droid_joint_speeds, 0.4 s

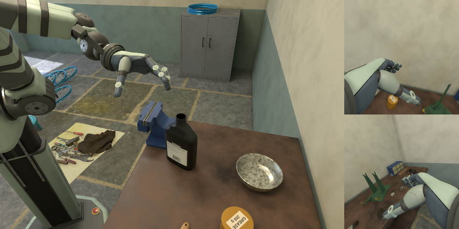R joints 142 46 77 128 48 14 43, 476 -35 384, 29 85 -44, 94 -33 -1, 81, tips 13 -10 103, 18 89 104, 3 90 105, -11 90 102. L joints 160 -9 -92 130 -71 19 49, 380 489 432, 93 -13 -35, -20 -96 -18, 81, tips 13 10 103, 18 -89 104, 3 -89 105, -11 -90 102. Torso joints 748. Camera 755 417 644, -75 27 -60, 35 93 -2

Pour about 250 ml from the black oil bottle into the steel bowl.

[0.00, 0.00, 0.00, 0.00, 0.00, 0.00, 0.00, 0.00, 0.000, 0.000, 0.000, 0.000, 0.000, 0.000, 0.000, 0.000, 0.000, 0.000, 0.000, 0.000, -0.10, 0.48, 0.01, 0.29, 0.16, 0.76, -0.19, 0.00, 0.000, 0.000, 0.000, 0.000, 0.000, 0.000, 0.000, 0.000, 0.000, 0.000, 0.000, 0.000, -0.001]
